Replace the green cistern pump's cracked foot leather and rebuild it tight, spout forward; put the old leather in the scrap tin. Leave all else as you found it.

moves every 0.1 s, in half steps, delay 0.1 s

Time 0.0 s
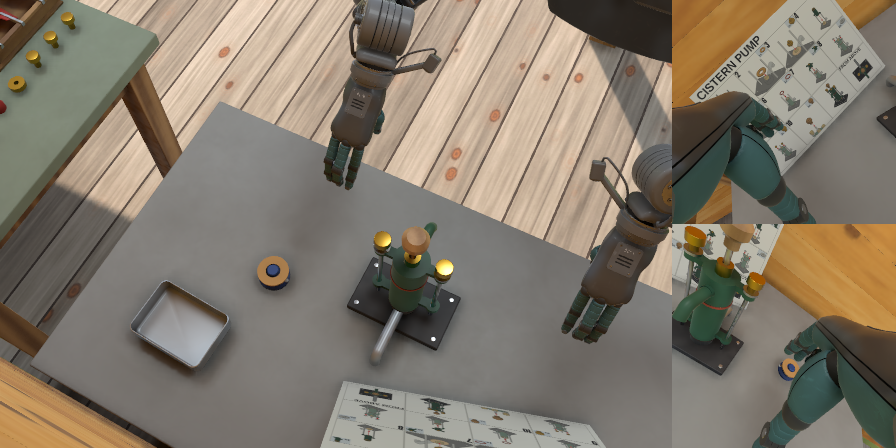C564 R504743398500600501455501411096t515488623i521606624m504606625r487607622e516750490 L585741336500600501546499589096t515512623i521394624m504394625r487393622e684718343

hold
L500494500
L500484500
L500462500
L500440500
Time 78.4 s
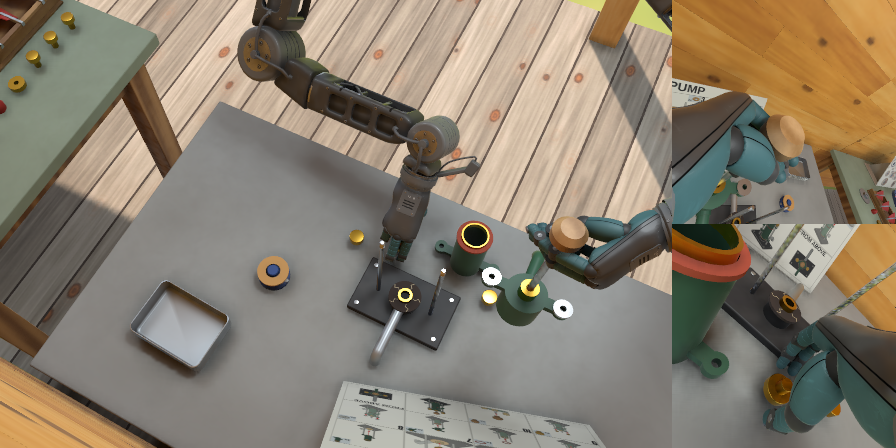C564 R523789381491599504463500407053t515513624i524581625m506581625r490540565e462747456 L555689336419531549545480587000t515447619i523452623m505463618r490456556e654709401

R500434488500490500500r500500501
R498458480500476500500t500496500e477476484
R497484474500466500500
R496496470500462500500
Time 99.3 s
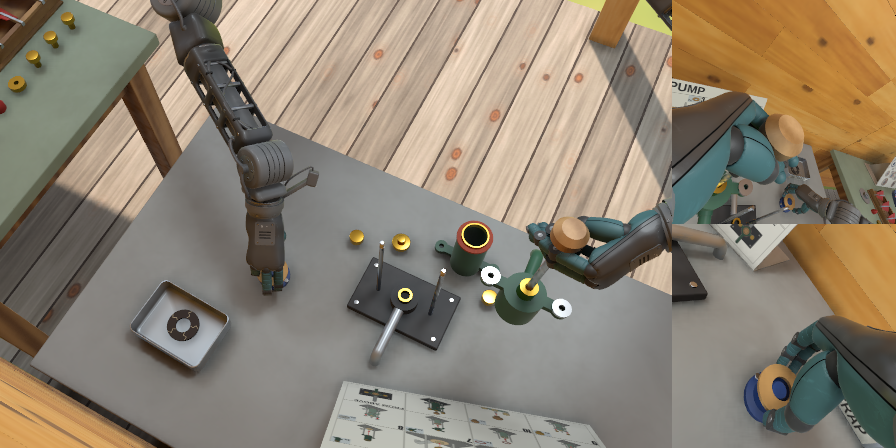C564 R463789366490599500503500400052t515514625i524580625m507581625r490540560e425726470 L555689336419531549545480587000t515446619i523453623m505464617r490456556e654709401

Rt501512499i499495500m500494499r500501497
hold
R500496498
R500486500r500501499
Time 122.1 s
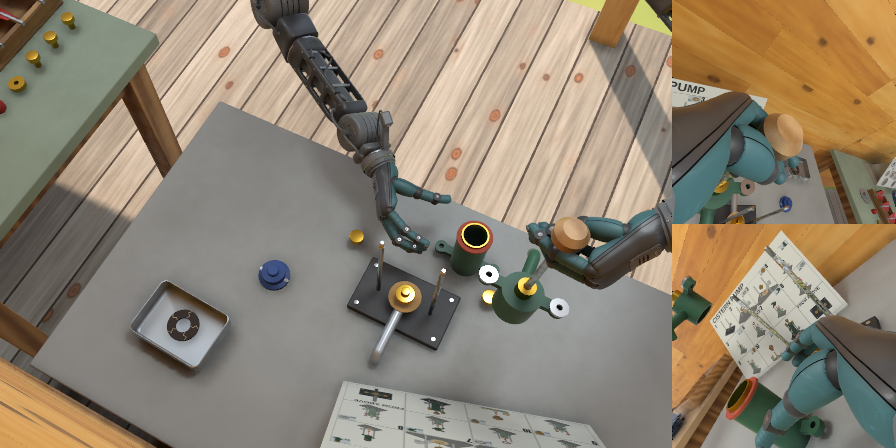C564 R537772381588515455454500411081t515499625i521594626m504595625r487595622e464764503 L555689336419531549545480587000t515445618i523453623m505465617r490456556e654709401

R545506479t500500499i500498500m500496500r500497500
R543506478t500495498m500495500 Li494523485
R537506479t500494498m500496500
R537504479t500500499i500501500m500499500
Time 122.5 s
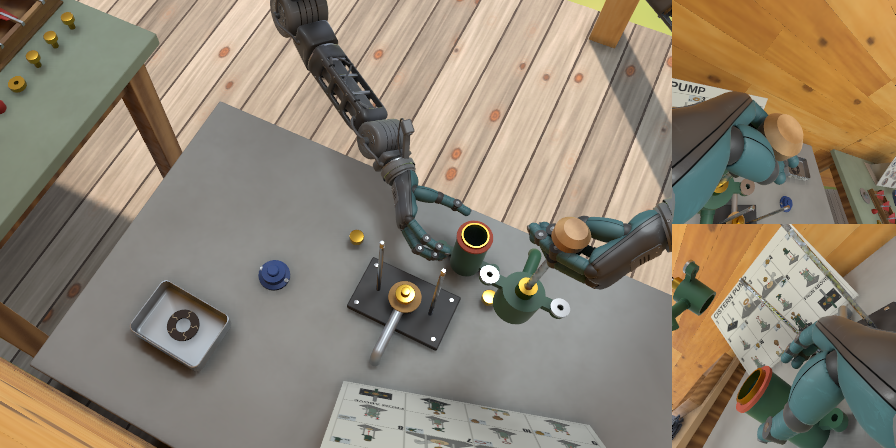C564 R546774377587515454453500412078t515499625i521591626m504593625r487593622e474766500 L555689336419531549545480587000t515445618i523453623m505465617r490456556e654709401

R533504482t501520500i500490500m500494499 Li494522486
R526504485t500501500i500500499m500499500
R513502491t500498500i500501500
hold
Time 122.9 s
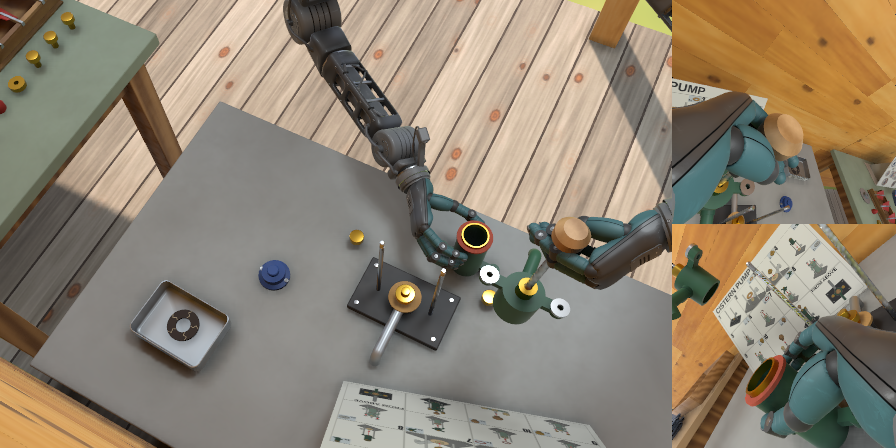C564 R552775374587515454453500412069t515505625i521589625m504590625r487592622e479767497 L555689336419531549545480587000t515445618i523453623m505465617r490456556e654709401

R500500498i500502500
Rt500503500i500496500m500495500r500496500
hold
Ri500495500m500495500r500496500
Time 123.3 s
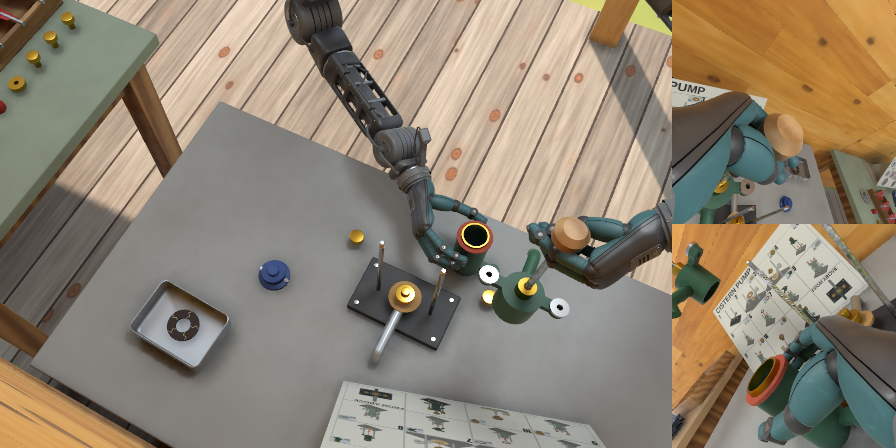C564 R552775374587515454453500412068t515504625i521588626m504587626r487590622e479767497 L555689336419531549545480587000t515445618i523453623m505465617r490456556e654709401

Rt500503500i500496500m500495500r500496500 Li494523485
Rt500503500i500496500m500495500r500496500
Rt500503500i500495500m500495500r500495500
Rt500503500i500495500m499500500r500495500
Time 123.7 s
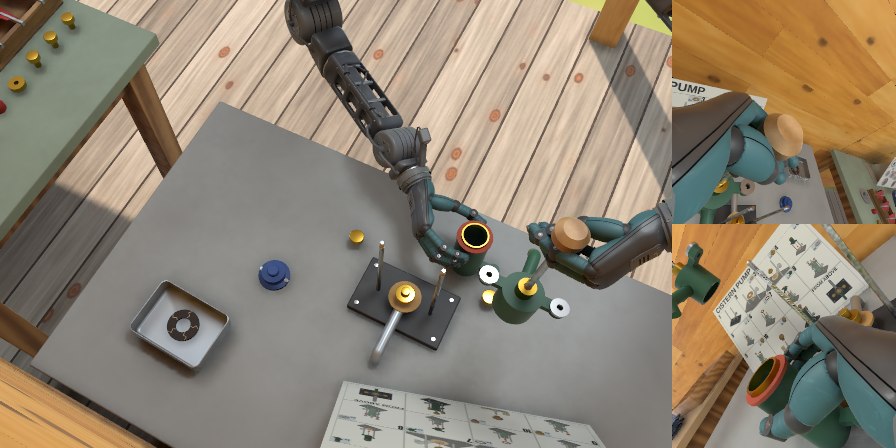C564 R551775374587515453453500412060t515508625i521584626m504583626r487585622e479767497 L555689336419531549545480587000t515445618i523453623m505465617r490456556e654709401

Rt500503500i500499500r500495500
Rt500503500i500501500m500501500r500495500
Rt500504500r500495500
Rt500504500r500500499
Rt500504500
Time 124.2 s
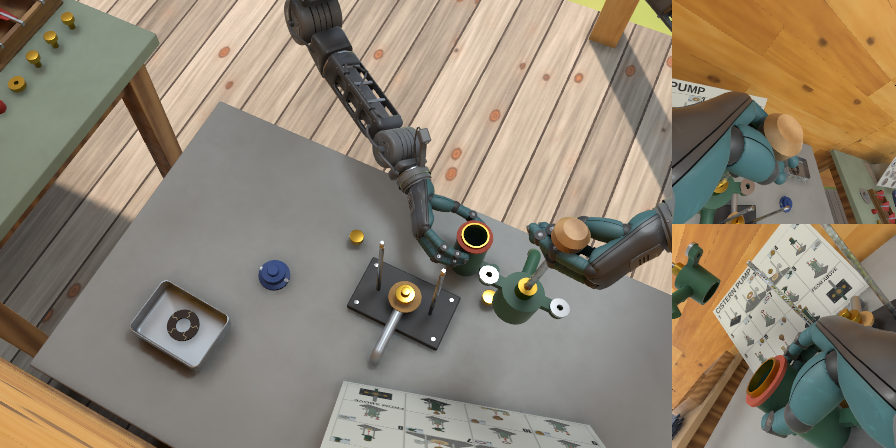C564 R551775374587515454453500412056t515512625i521584626m504583626r487581622e479767497 L555689336419531549545480587000t515445618i523453623m505465617r490456556e654709401

Rt500502500i500498500m500499500r500499500
Rt501522497i500487499m500493499r500497500
Rt503539489i499476496m500487497r501494500
Rt505548482i499471494m500484496r501492499
Rr501492499
Rt505549481i499469493m500482496r500491499
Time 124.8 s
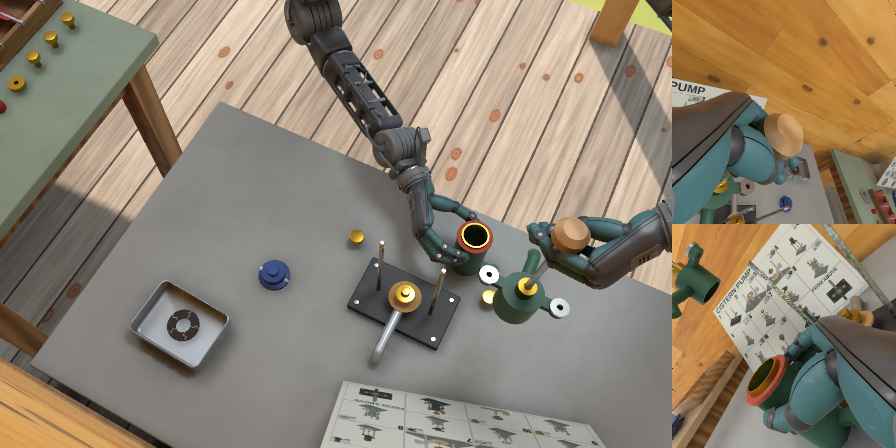C564 R551775374587515454453500412051t515516625i521582625m504582625r488581622e479767497 L555689336419531549545480587000t515445618i523453623m505465617r490456556e654709401

Lt514472479
hold
Rt505549480
hold
hold
R502502498
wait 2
R502494500
R502482500e489498494
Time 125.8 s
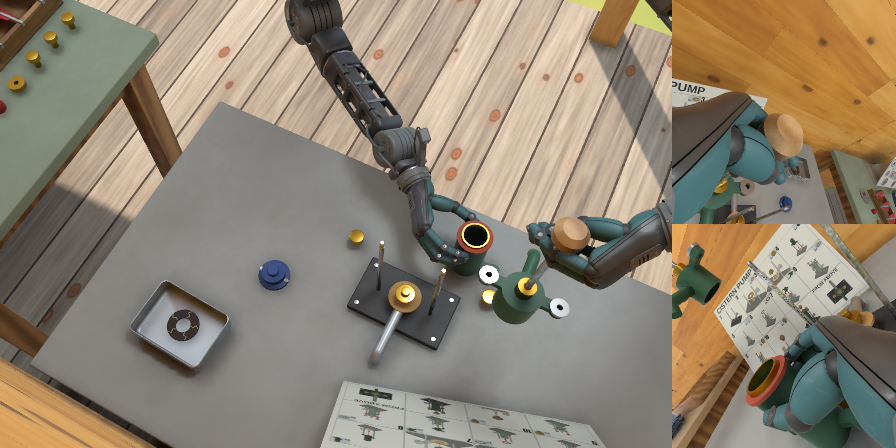C564 R551774374587515453453499412051t515516625i520581625m504581625r487580622e479767497 L555689336419531549545480587000t515445618i523454623m505465617r490456556e654709401

R502462500e482496489
R500442498e477494486
R497428493e472492479
R492422489e467492474
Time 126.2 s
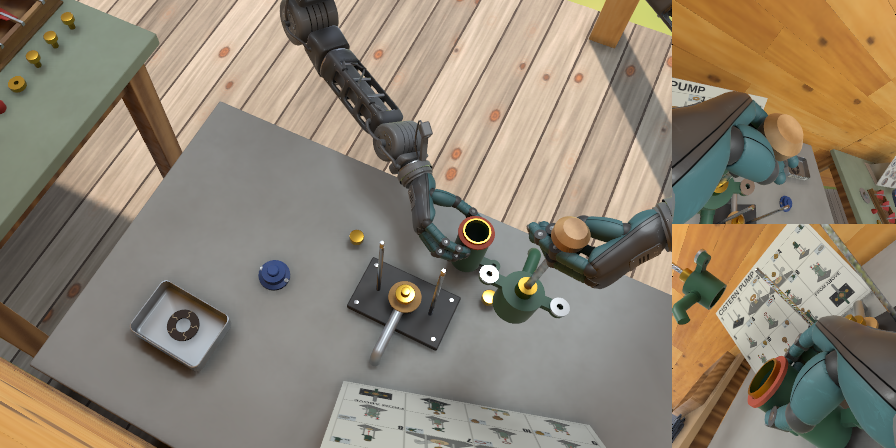C564 R552768375587516454453500412050t513516625i519581625m503581625r487580622e475766495 L555689337419531549545480587000t515445618i523454623m505465617r490456556e654709401

R485408485e458488463
R481398483496498499500e453482456
R476392482e452478450
R474390481e455474445
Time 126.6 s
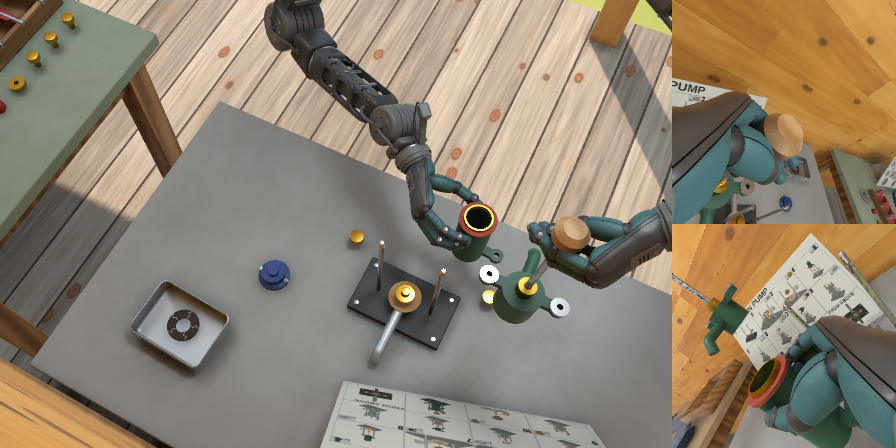C564 R548749372587515454453499412050t513516625i519581625m503581625r487580622e466762486 L555689336419531549545480587000t515445618i523454623m505465617r490456556e654709401

R476390480498498500500e459470443
R474392479e460466440
R460402471e455460443
R444418460498500500500e446454449
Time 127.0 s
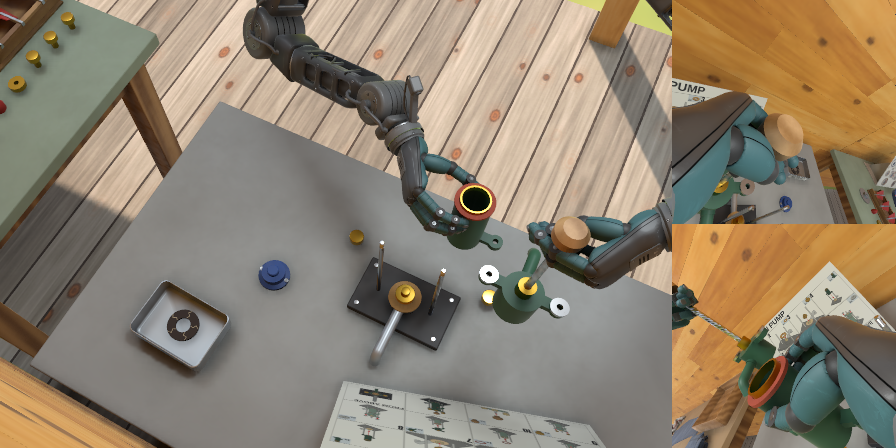C564 R543728368588515455454499411050t513516625i519581625m503581625r487580622e457755474 L555689336419531549545480587000t515445618i523454623m505465617r490456556e654709401

R427448449e440452463
R422474444498500500500e440454475
R427490449
R442496460
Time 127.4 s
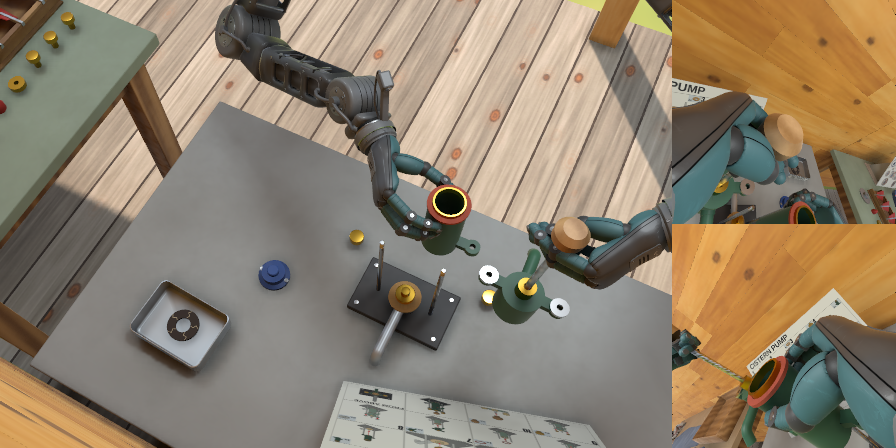C564 R528719358588515455454498411050t513516625i519581625m503581625r487580622e446746468 L555689336419531549545480587000t515445618i523454623m505465617r490456556e654709401

R464502472
R483506485
R495504493
hold
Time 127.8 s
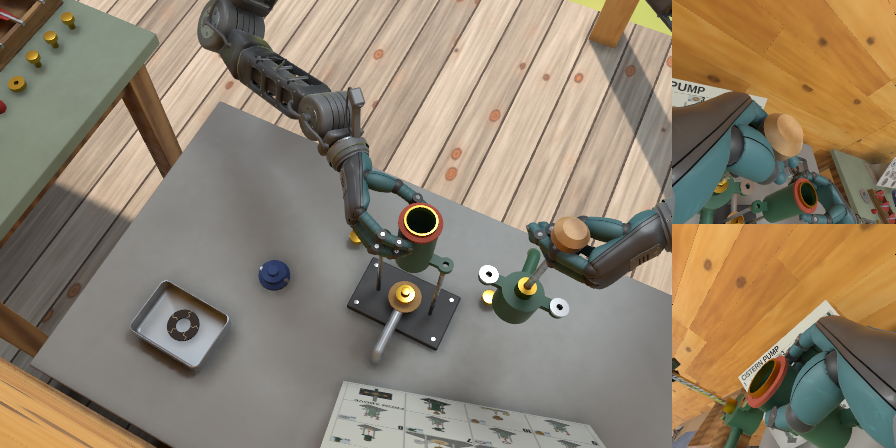C564 R522720353588515455454498411050t513516625i519581625m503581625r487580622e443744468 L555689336419531549545480587000t515445618i522454623m505465617r490456556e654709401

hold
R500494498
hold
hold
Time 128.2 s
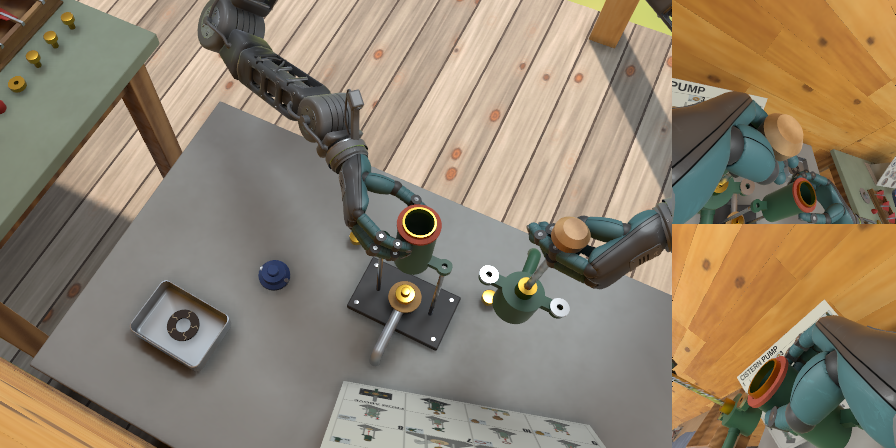C564 R522721353588515454454498411050t513516625i519581625m503581625r487580622e443744468 L555689336419531549545480587000t515445618i522454623m505465617r490456556e654709401

hold
R500494498
Rt508549480i501470493r500492499
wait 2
R499498494502500498500
R497504493504498497500
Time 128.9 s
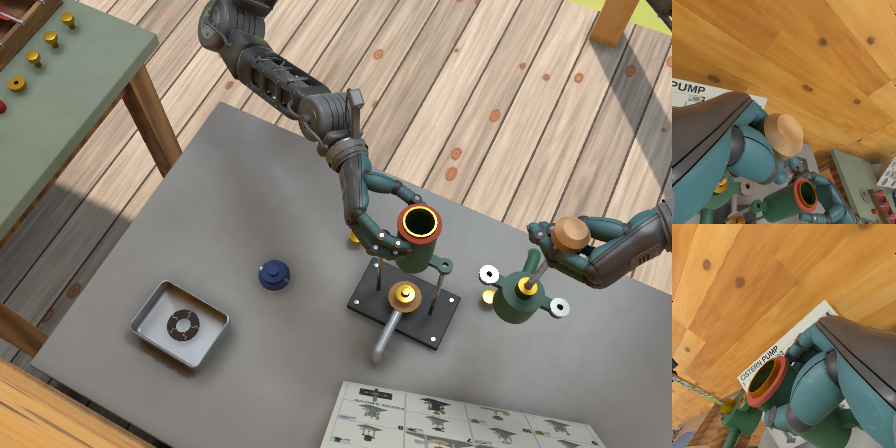C564 R522720353588515455454498411050t514516625i520581625m503581625r486580622e443744467 L555689336419531549545480587000t515445618i522454623m505465617r490456556e654709401

R497508493502498498500
R497508496
R500506498
R502504498
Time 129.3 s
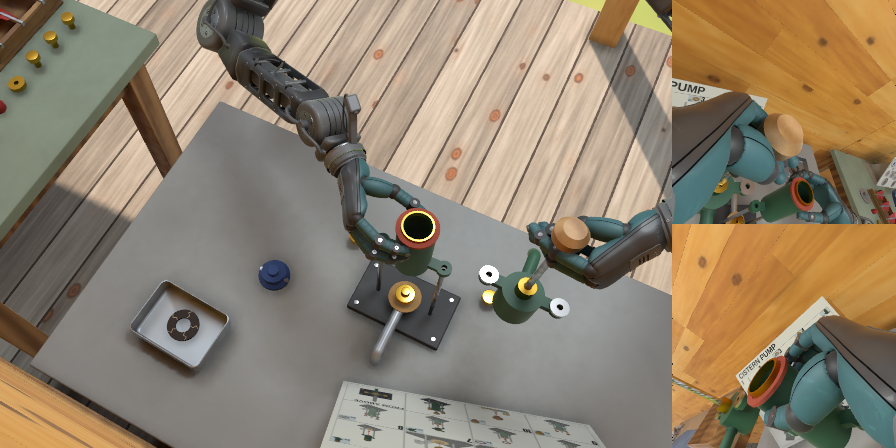C564 R521723353588515455455500411050t514516625i520581625m503581625r486580622e443744468 L555689336419531549545480587000t515445618i522454623m505465617r490456556e654709401

hold
R500498498
hold
hold
R499502496
